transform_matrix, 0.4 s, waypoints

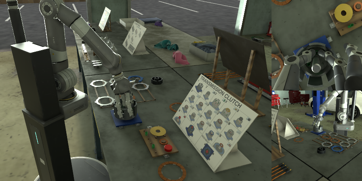R 244 -341 930, 15 -31 -94, -90 -44 0, 7, tips 0 -16 175, 30 95 176, 0 14 177, -30 95 176. Base. Camera -611 -1086 1601, 69 57 -45, 64 -77 0
matrix: 0.415 -0.897 0.150 0.244 -0.844 -0.442 -0.306 -0.341 0.341 0.000 -0.940 0.930; gripper: 0.007; thumb: 0.000 -0.016 0.175; index: 0.030 0.095 0.176; middle: 0.000 0.014 0.177; ring: -0.030 0.095 0.176
base: 0.000 0.000 0.000

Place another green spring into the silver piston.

matrix: 0.414 -0.898 0.151 0.245 -0.843 -0.441 -0.308 -0.342 0.343 0.000 -0.939 0.929; gripper: 0.000; thumb: 0.000 -0.010 0.173; middle: 0.000 0.005 0.174; ring: -0.030 0.094 0.176
